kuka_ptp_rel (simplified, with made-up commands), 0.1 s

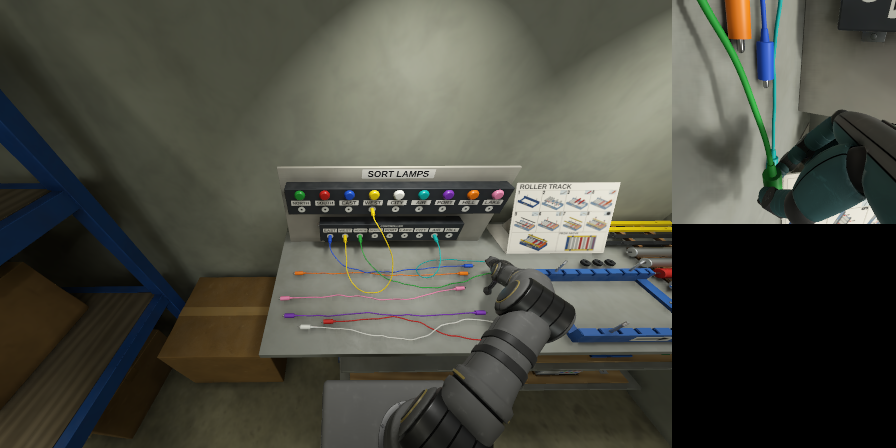R joints 51 65 12 67 -14 -6 -59, 542 -461 41, 8 -70 -71, 99 12 0, 4, tips 13 28 103, 13 51 105, 5 38 52. Torso joints 581. Base. Head 0 42. Camera 24 158 741, 75 0 -66, 0 -100 0

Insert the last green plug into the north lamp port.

PTP_REL {A1 0.76, A2 -3.89, A3 1.62, A4 4.10, A5 -0.84, A6 0.14, A7 -0.09}
GRIP(0.0)
